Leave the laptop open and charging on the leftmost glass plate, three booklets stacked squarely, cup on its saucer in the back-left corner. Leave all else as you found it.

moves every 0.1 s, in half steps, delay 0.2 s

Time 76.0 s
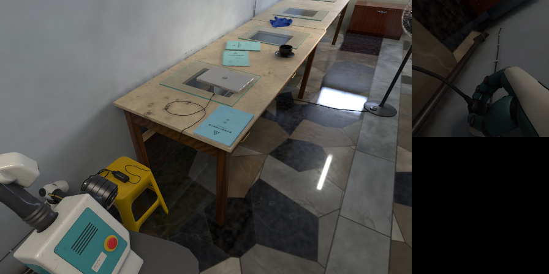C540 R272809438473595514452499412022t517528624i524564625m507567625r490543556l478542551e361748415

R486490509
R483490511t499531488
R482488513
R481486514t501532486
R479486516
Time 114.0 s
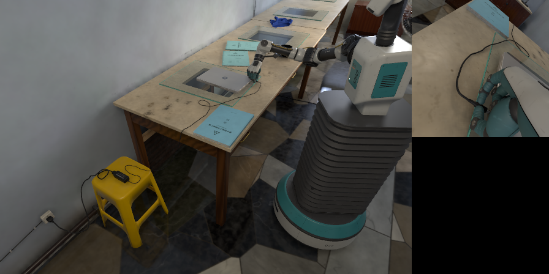C540 R574698624500600491445492417000t519537607i519554608m506546562r490544556l478542551e654652613

R497494502508500495500t501512494i503487491
R499494506486500511500t501514492i503485489
R502496506472500520500t501516491i503484488
R500496507472502520500t501518489i504482486
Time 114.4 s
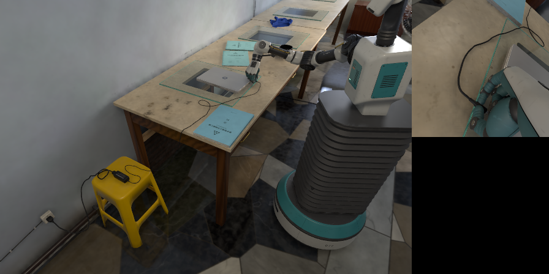C540 R573697624508600502445506417000t520537607i520554608m506545562r490544556l478542551e651654611

R499496506492502505500i504482485
R497494502515500490500t501518489
R494494499529500479500
R493494500529500479500
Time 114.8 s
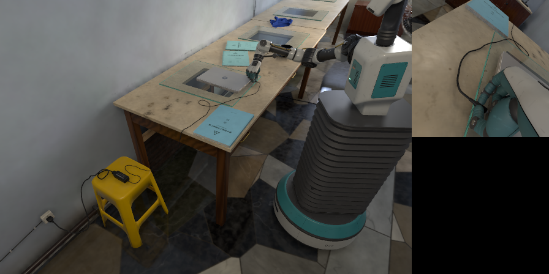C540 R573698625500600490445492417000t520537607i519554608m506545562r490544556l478542551e652653612

R495494503510502494500
R496496505489502509500
R499496506486502511500
hold
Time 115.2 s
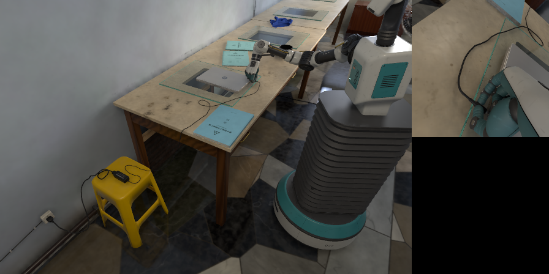C540 R572698625508600502445506417000t520537607i519554608m506545562r490544556l478542551e649654610

R499494498498500501500
R500494496
hold
hold
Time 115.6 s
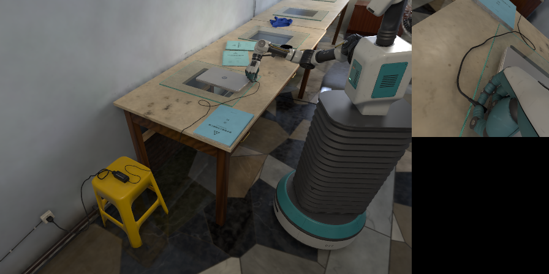C540 R572698625504600497445500417000t520537607i519554608m506545562r490544556l478542551e650653611

R503494501488494510500
R503494505479490516500
R503494505493492504500
R499494503517496489500
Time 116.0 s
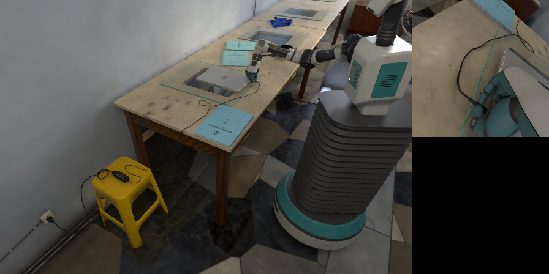C540 R572698625501600492447493416000t520537607i519554608m506545562r490544556l478542551e650653611

R497496499530500481500
R496496500530500481500
R497494502510500494500
R498496504485500510500
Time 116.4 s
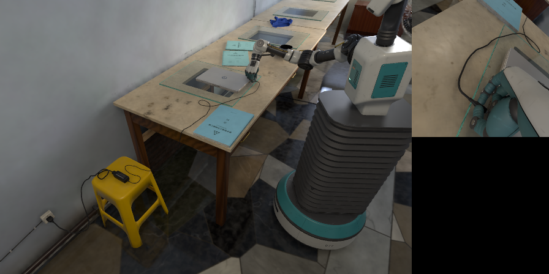C540 R572698626507600502449505414000t520537607i519554608m506545562r490544556l478542551e647654609

R500496507471502518500
R500494504472502520500
R499494503493502507500t500517489i505481484
R497494499515500490500
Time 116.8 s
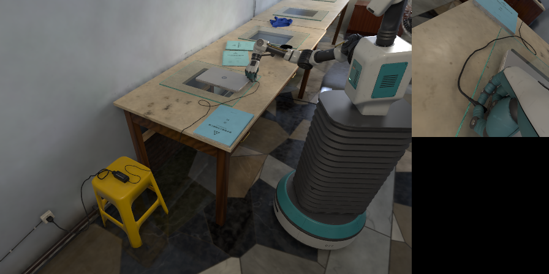C540 R571698626502600492449494414000t520537607i519554608m506545562r490544556l478542551e646653610

R494494499531500478500
R494494499529500479500
R494494502508502495500
R498496504489502509500
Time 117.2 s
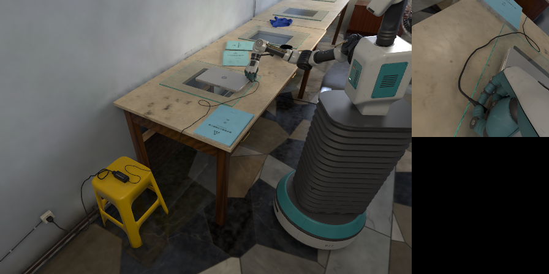C540 R571697627509600504450508414000t520537607i519553609m506545562r490544556l478542551e644654608

R499496503486502511500
hold
R499494498498500501500
R501494497
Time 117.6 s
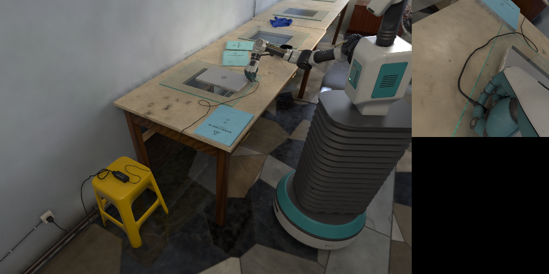C540 R571698627504600497449500414000t520537607i519553609m506545562r490544556l478542551e645653609

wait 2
Rt499514492i504485488
Rt499505498i501494497
Rt500499500i500501500
Rt500497500i499503500
Rt500495501i499505500
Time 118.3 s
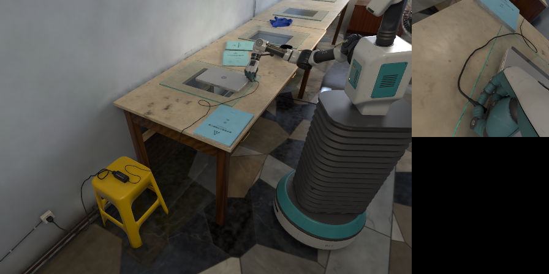C540 R571698627504600497449500414000t519536607i519553609m506545562r490544556l478542551e645653609

R501496497t499492499i499511499m500499505r500498503l501498503
Rt498493499i499508499m500499506r500499503l500499503
Rt499499499i500504499m500500506r500499505l500499504
R503496498500502500500t499502500m500500506r500499503l500499503
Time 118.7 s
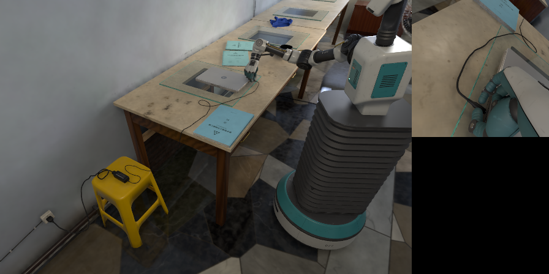C540 R570697627504600497449500414006t519531608i518559609m506545563r490543556l478542551e645653609

R508498497500506500500m500499505r500497504l501498504
R511498495500508500500m500499504r500498504
R510498496500506500500r500499505l501499503
R505496497m500500502r500500502
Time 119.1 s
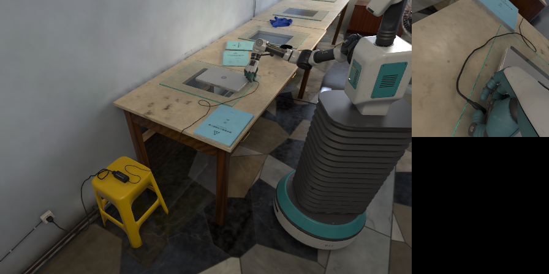C540 R571698627504600497447500415009t518530607i518563608m506544572r490541561l478540556e646653609

Rr500501502
Rt500505500i500495500l500500501
hold
Ri500495500
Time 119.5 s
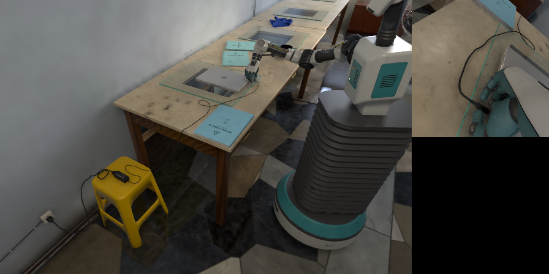C540 R572698627504600497445500416008t518531607i518563608m506543574r490540566l479539559e649653611

Ri501495500
Ri501495500
Rt500496499i501495500
Rt500498499
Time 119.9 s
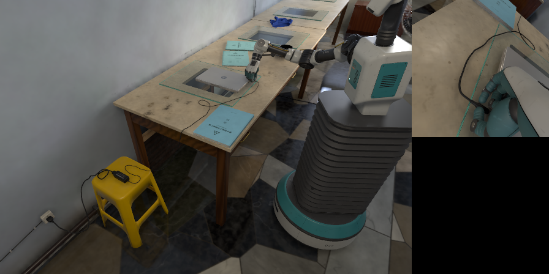C540 R572698627504600497445499416000t518535607i519557608m506544574r490540566l478539560e649653611

Rt500501498i500498498m500500499r500500499
Rt500505498i500497497m500500497r500500497l501501498
Rt501506498i501496497
Rm500500497r500500497l501501497
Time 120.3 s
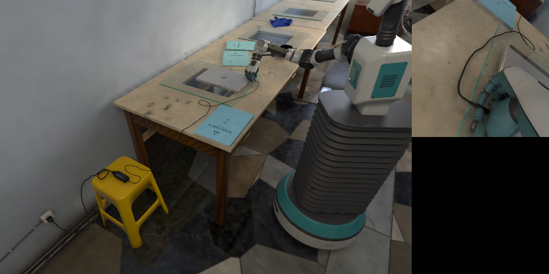C540 R572698627504600497445499416000t518534606i519554608m506544574r490541566l479539560e649653611

Rt500506498i501494497m500500497r500500497l501500497
Rm500500497r500500497
Rm500500497r500500497l500500498
Rm500500497r500500497l500500498
